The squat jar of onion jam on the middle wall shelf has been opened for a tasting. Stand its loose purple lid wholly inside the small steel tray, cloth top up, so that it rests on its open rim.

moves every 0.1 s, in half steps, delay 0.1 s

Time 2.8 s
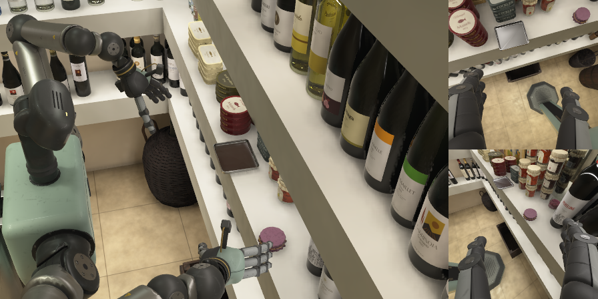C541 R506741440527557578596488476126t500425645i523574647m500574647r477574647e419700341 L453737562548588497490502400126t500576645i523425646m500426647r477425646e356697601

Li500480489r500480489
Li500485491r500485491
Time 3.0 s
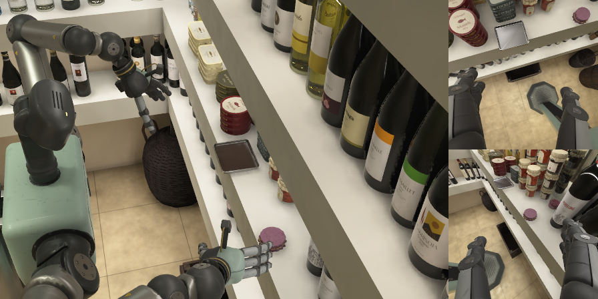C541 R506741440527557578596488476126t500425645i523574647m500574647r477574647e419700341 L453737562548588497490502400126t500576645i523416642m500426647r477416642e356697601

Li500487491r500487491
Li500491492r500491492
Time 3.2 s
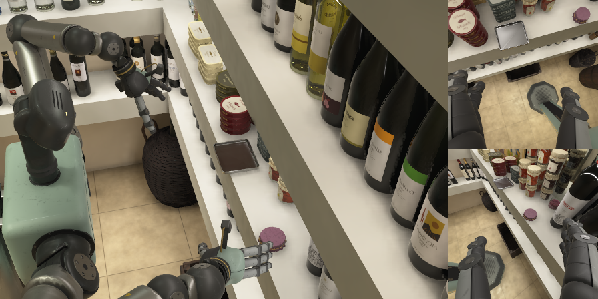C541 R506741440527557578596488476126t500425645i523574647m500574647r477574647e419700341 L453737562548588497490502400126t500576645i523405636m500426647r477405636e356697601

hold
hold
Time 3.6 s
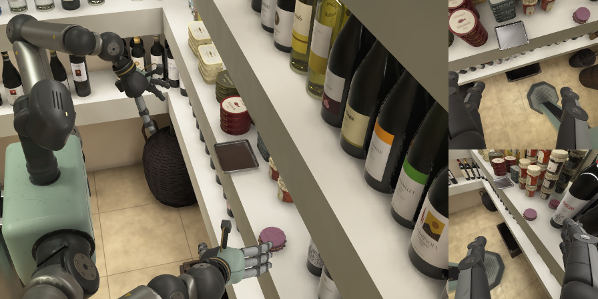C541 R506741439527557578596488476126t500425645i523574647m500574647r477574647e419700341 L453737562548588497490501400126t500576645i523398629m500426647r477398629e356697601

L532520514480510481500t500490500m500510500
L536522516477512478500t500489500m500510500
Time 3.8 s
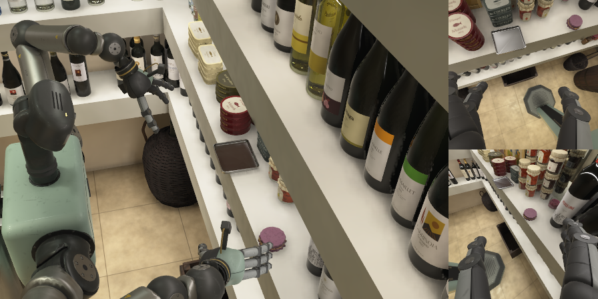C541 R506741439527557578596488476126t500425645i523574647m500574647r477574647e419700341 L456738563553584489487495401121t500571645i523398629m500432647r477398629e357703605

L542522510475512476500t500491500m500504500
L546522506477512478500m500504500
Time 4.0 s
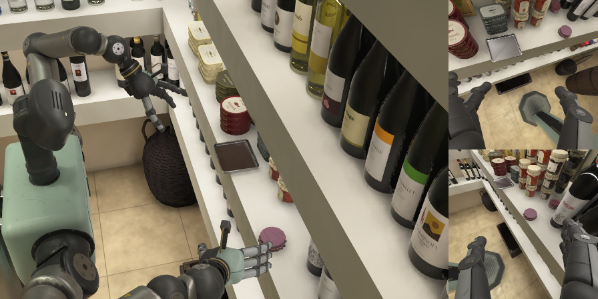C541 R506741440527557578596488476126t500425645i523574647m500574647r477574647e419700341 L461741564559578478482487403108t500564645i523398629m500438647r477398629e361717612

L550522498477512478500t500501500m500503500e584650529
L554524488477512478500t500501500e562632508
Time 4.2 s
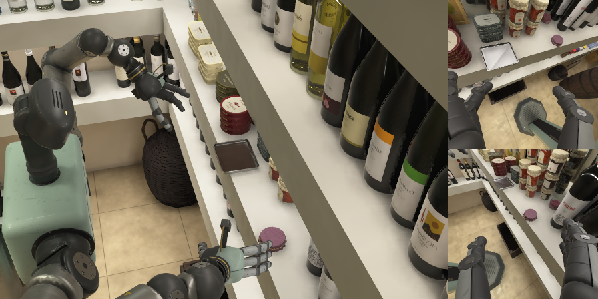C541 R506741440527557578596488476126t500425645i523574647m500574647r477574647e419700341 L466744565564570468475480405104t500561646i523398629m500439647r477398629e369734617

L557524480475510479500t500499499m500502500e533600494
L564520466475510479500t500499500m500503501e529584490
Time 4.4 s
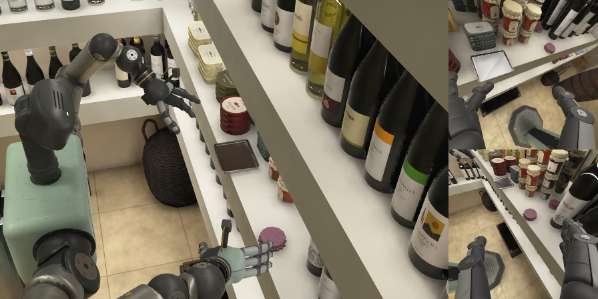C541 R507741440527557578596488476126t500425645i523574647m500574647r477574647e419700341 L473747563567562459469473409104t500563646i523398629m500441647r477398629e377749618

L567518452480508481500t500492501i500501502m500514501r500501502e533552491
L570516438486506485500t500498500i500500501m500500499r500500501e537518499
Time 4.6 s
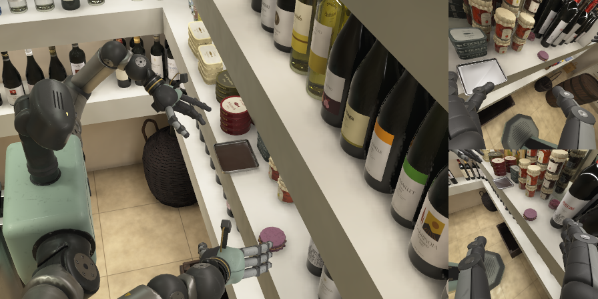C541 R506741440527557578596488476126t500425645i523574647m500574647r477574647e418700341 L481749559570553451464467413101t500561645i523398629m500443647r477398629e380758617

L562512429492502491500t500495500i500501502m500506500r500501502e542490504
L549506430497500494500t500501499i500501500m500493499r500501500e558484504
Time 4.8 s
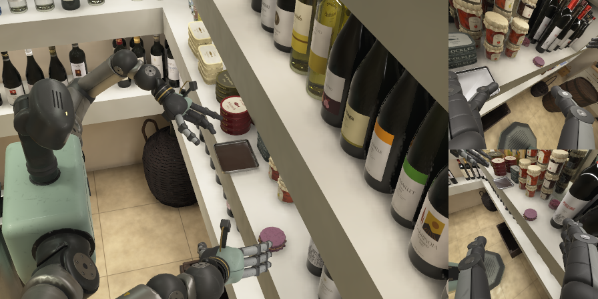C541 R506741440527557578596488476126t500425645i523574647m500574647r477574647e418700341 L488751552571548448461465415093t500558646i523397629m500447647r477397629e384760617

L542502431500498497500i500500499r500500499e582500498
L540502425503496500500i500499499r500499499e619512485
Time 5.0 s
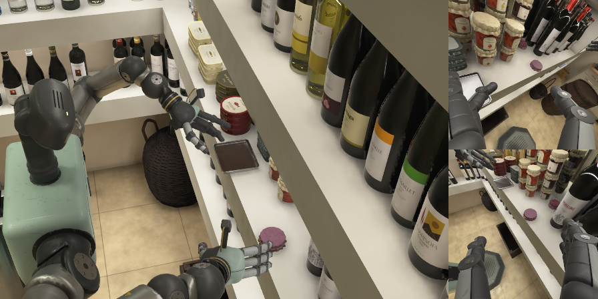C541 R507741440527557578596488476126t500425645i523574647m500574647r477574647e419700341 L494752545572546448461466415094t500558646i523399630m500446647r477399630e390759617

L540502417508494503500e643498474
L537500411513494505500e646470466
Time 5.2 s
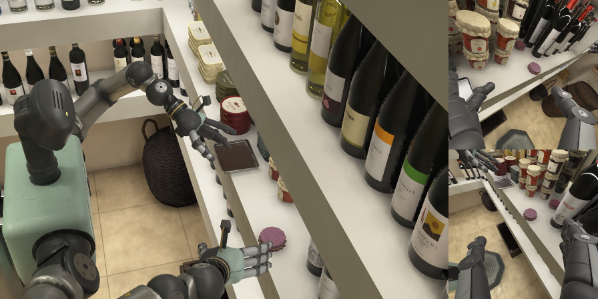C541 R506741440527557578596488476126t500425645i523574647m500574647r477574647e419700341 L499752536572548450462466414098t500559645i523398629m500443647r477398629e402760616

L536500409514492506500e636438459
L532504408518488508500e634410447
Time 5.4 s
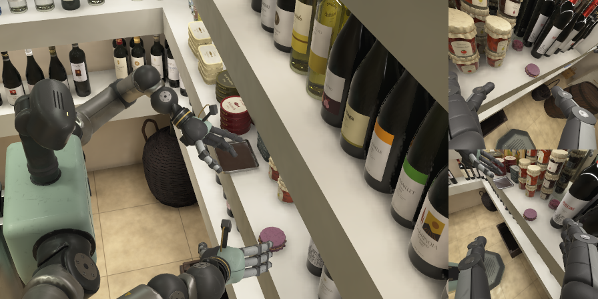C541 R507741440527557578596488476126t500425645i523574647m500574647r477574647e418700341 L503753526572552454465470411099t500559645i523397629m500442647r477397629e418758612

L529506405521486508500e630384429
L528508403522486509500e614364414
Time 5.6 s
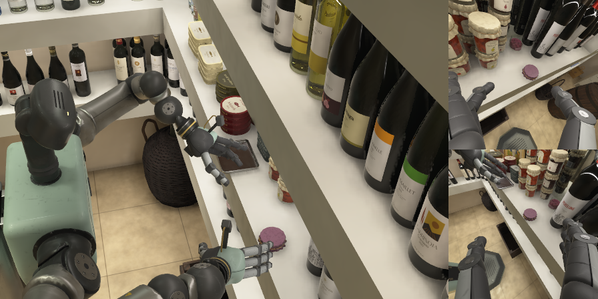C541 R507741440527557578596488476126t500425645i523574647m500574647r477574647e418700341 L507753516573557461470475408099t500559645i523397629m500442647r477397629e433748606

L525514403526486511500e598344393
L525522409528484510500e577344374
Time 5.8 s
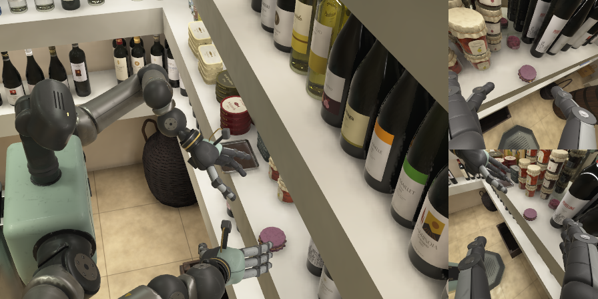C541 R507741440527557578596488476126t500425645i523574647m500574647r477574647e418700341 L511755505572563470476483405099t500559645i523397629m500442647r477397629e445734597

L521530420528482507500e556364361
L517534438525484504500e538398364
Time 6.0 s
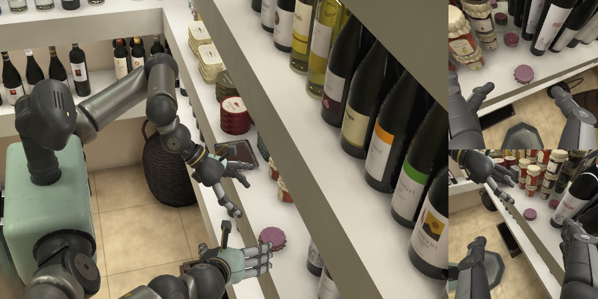C541 R507741439527557578596488476126t500425645i523574647m500574647r477574647e418700341 L514758496572567482482492402099t500559645i523398629m500442647r477398629e454716583

L512534457521486499500e526432386
L505526479513492499500e514468430
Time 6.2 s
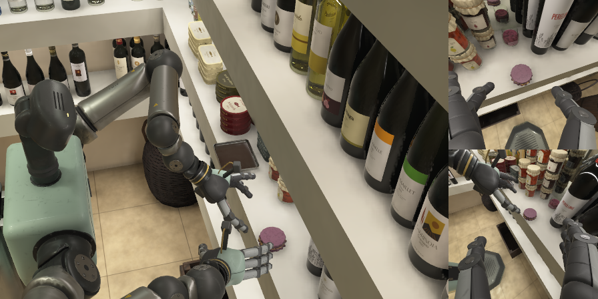C541 R507742439527557578596488476126t500425645i523574647m500574647r477574647e418700341 L516762489572569493489502401099t500559645i523398629m500442647r477398629e459704568

L500510497504496499500
hold
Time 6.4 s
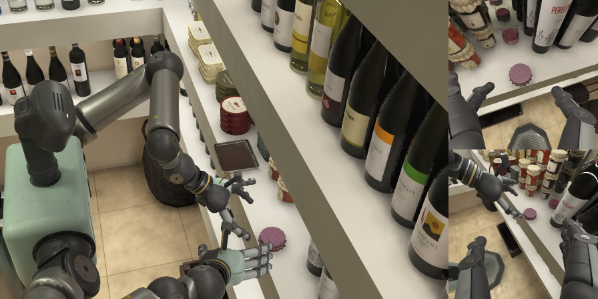C541 R507741439527557578596488476126t500425645i523574647m500574647r477574647e418700341 L517764487572569498491506401099t500559645i523398629m500442647r477398629e460700559

hold
hold
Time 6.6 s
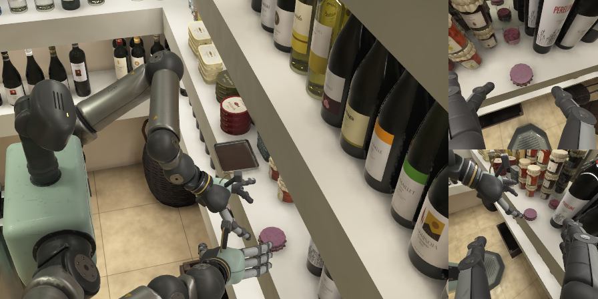C541 R506741440527557578596488476126t500425645i523574647m500574647r477574647e418700341 L517764488573569498492506400099t500559645i523398629m500442647r477398629e460699559

hold
hold
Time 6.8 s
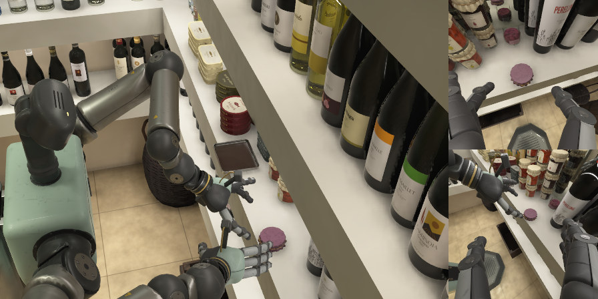C541 R506741440527557578596488476126t500425645i523574647m500574647r477574647e418700341 L517764488573569498492505400099t500559645i523398629m500442647r477398629e460699559

L494498497
L493498498
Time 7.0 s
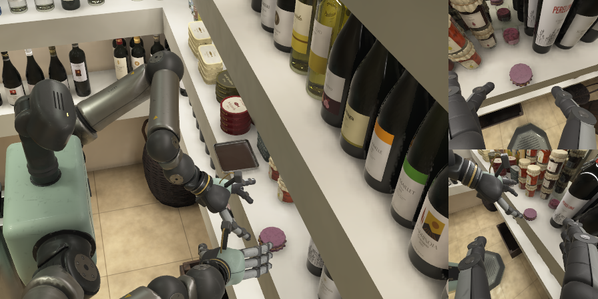C541 R507741439527557578596488476126t500425645i523574647m500574647r477574647e418700341 L517764487573569498492506401099t500559645i523398629m500442647r477398629e460699559

hold
hold
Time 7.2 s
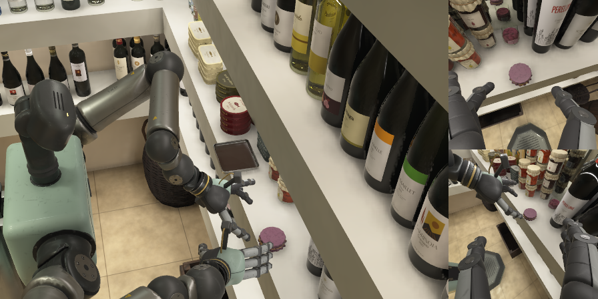C541 R507741439527557578596488476126t500425645i523574647m500574647r477574647e418700341 L516764487573569498492506400099t500559645i523398629m500442647r477398629e460699558

hold
L507506505t500497500m500501500e494492500
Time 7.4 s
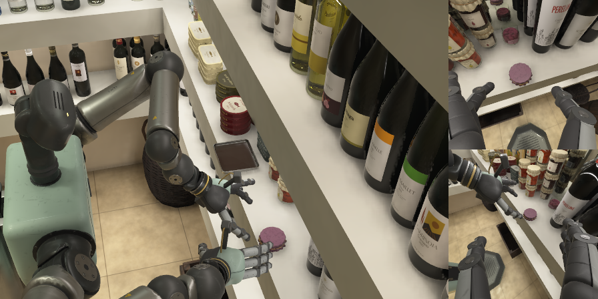C541 R507741439527557578596488476126t500425645i523574647m500574647r477574647e418700341 L516764487573569498492506400099t500559645i523398629m500442647r477398629e460699558

L518514508e490484498
L528524510t500493501i500501501m500507501r500501501e492482497
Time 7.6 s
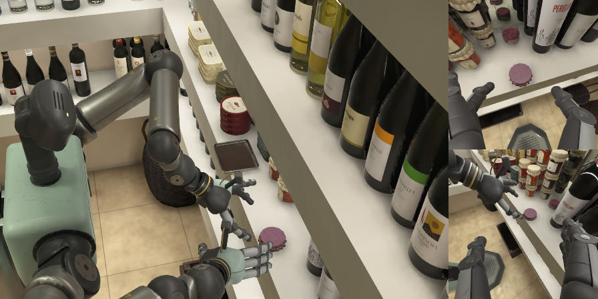C541 R507741439527557578596488476126t500425645i523574647m500574647r477574647e418700341 L518765487573569498492506401098t500558645i523398629m500442647r477398629e460698558

L536536510500502500500t500499500i500499500m500501500r500499500e495488494
L543546512m500503500e507510496
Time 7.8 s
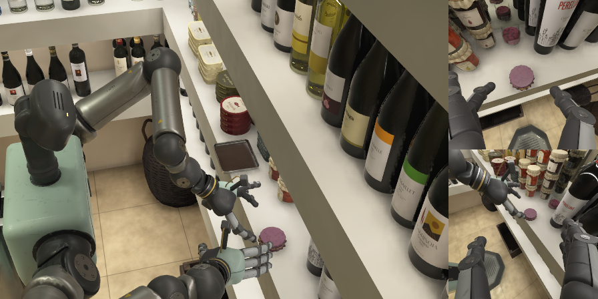C541 R506741439527557578596488476126t500425645i523574647m500574647r477574647e418700341 L522768488573569498492506401092t500555645i523398629m500445647r477398629e459696558

L545550510t500494500i500503503m500512500r500503503
L538550509t500501500i500501500m500501500r500501500
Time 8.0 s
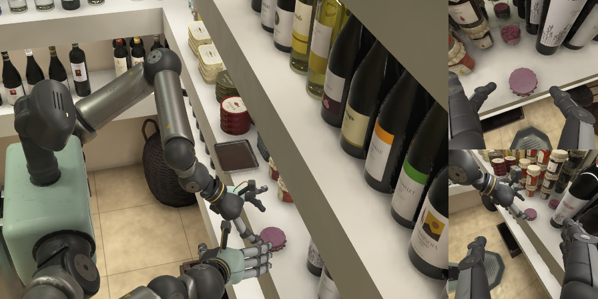C541 R506741439527557578596488476126t500425645i523574647m500574647r477574647e418700341 L527774489573569498491506401092t500556645i523397629m500446647r477397629e459697557

L528544507t500501500
L517534503i500498498r500498498
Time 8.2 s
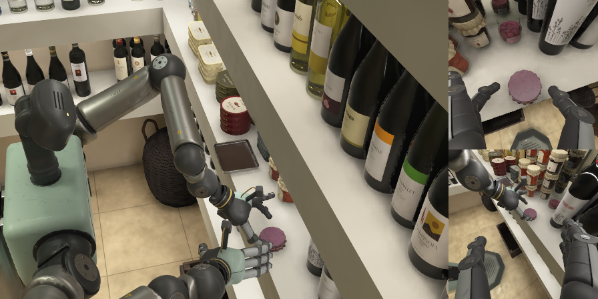C541 R507741439527557578596488476126t500425645i523574647m500574647r477574647e418700341 L531779490572569498491506401085t500554645i523400631m500451647r477400631e461701557

L508524500i500496496r500496496
L501512501i500496496r500496496
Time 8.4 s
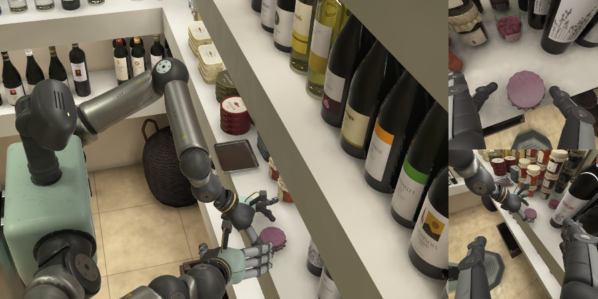C541 R507741439527557578596488476126t500425645i523574647m500574647r477574647e418700341 L533783490573569498491506401091t500556645i523401632m500447647r477401632e463704557

hold
L497498503
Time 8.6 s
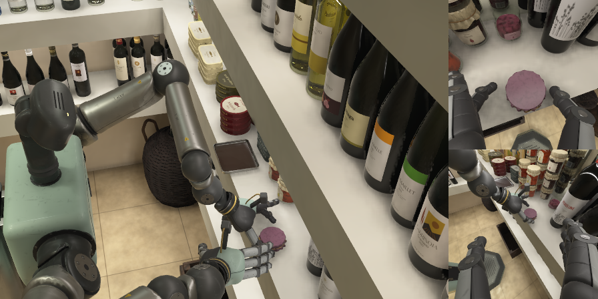C541 R506741439527557578596488476126t500425645i523574647m500574647r477574647e418700341 L534784490573569498491506401091t500556645i523401632m500447647r477401632e464705557

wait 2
Li500496496r500496496
L497498503
L497496506
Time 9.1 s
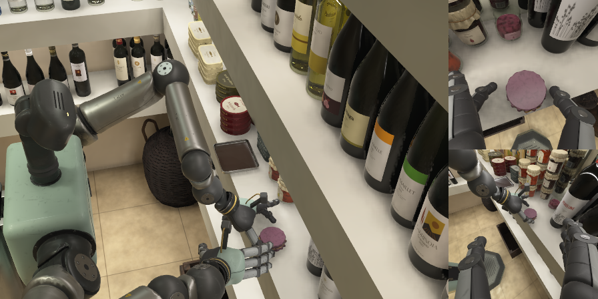C541 R507741439527557578596488476126t500425645i523574647m500574647r477574647e418700341 L534784490573569497491506401091t500556645i523401633m500447647r477401633e464705557

Li500496496r500496496
L497498503
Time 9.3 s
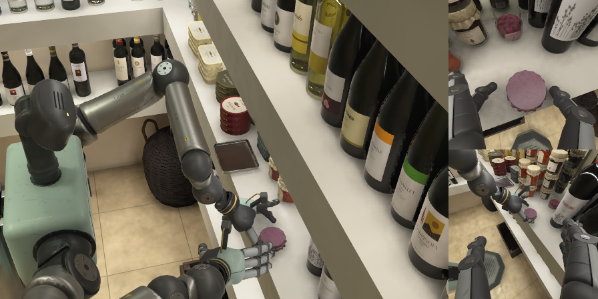C541 R507741439527557578596488476126t500425645i523574647m500574647r477574647e418700341 L534784490573569497491506401091t500556645i523402633m500447647r477402633e463705558

hold
Li500496496r500496496
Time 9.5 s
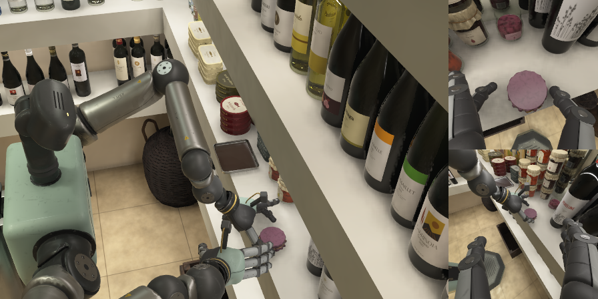C541 R507741439527557578596488476126t500425645i523574647m500574647r477574647e418700341 L534784491573569497491506401091t500556645i523402633m500447647r477402633e463705558

L497498500t500497500m500502500
L499500499t500493500m500506500
L497500497t500490500m500509500
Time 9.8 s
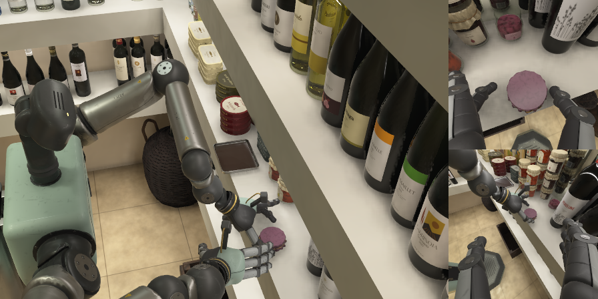C541 R507741439527557578596488476126t500425645i523574647m500574647r477574647e418700341 L534784490573569497491506401091t500555645i523402633m500447647r477402633e463705557

Lt500490500m500511500
Lt500492500m500511500
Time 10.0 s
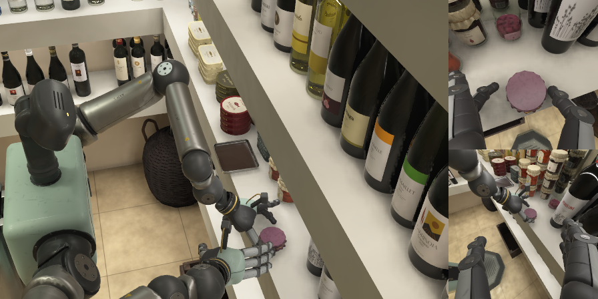C541 R507741439527557578596488476126t500425645i523574647m500574647r477574647e418700341 L534784490573569497491506401081t500551645i523402633m500451647r477402633e464705557

Lt500494500m500510500
Lt500495500m500505500
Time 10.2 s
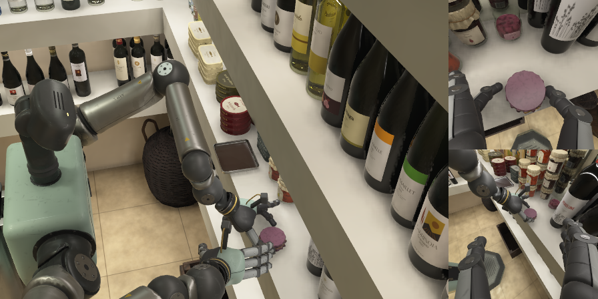C541 R507741439527557578596488476126t500425645i523574647m500574647r477574647e418700341 L534784490573569497491506401070t500546645i523402633m500458647r477402633e464705557

L499498501t500494500m500504500
Lt500502500i500496496m500506499r500496496
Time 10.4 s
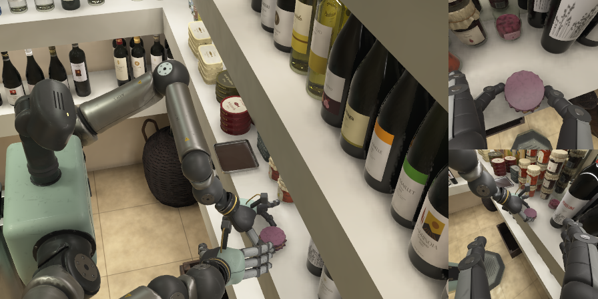C541 R507741439527557578596488476126t500425645i523574647m500574647r477574647e418700341 L534784490573569497491506401064t500544645i523402633m500462647r477402633e464705557

Lt500497499i500499499m500515497r500499499
Lt500492499i500502502m500522495r500502502
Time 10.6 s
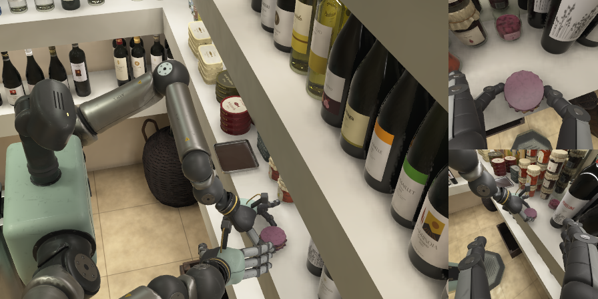C541 R507741439527557578596488476126t500425645i523574647m500574647r477574647e418700341 L534784490573569497491506401063t500543645i523402633m500462647r477402633e464705557

Lt500489499i500505504m500518496r500505504
Lt500484498i500505504m500519496r500505504
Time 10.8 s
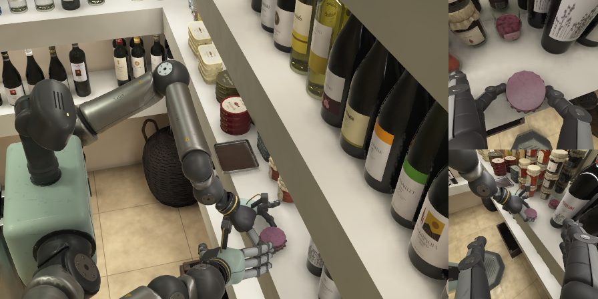C541 R507741439527557578596488476126t500425645i523574647m500574647r477574647e418700341 L534784490573569497491506401061t500545645i523404635m500466646r477404635e464705557

Li500505504r500505504
L496492504i500504503r500504503
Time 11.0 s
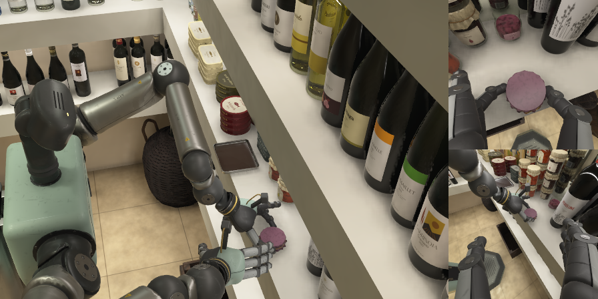C541 R507741439527557578596488476126t500425645i523574647m500574647r477574647e418700341 L534784490573569497491506401061t500544645i523407637m500466646r477407637e464705557

L494480508i500503502m500520496r500503502
L491466522
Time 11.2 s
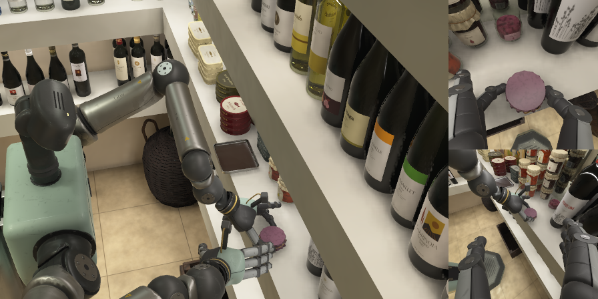C541 R507741439527557578596488476126t500425645i523574647m500574647r477574647e418700341 L534783490573569497491506401061t500544645i523410639m500465646r477410639e463704558

L484460545
L476462566500498500500
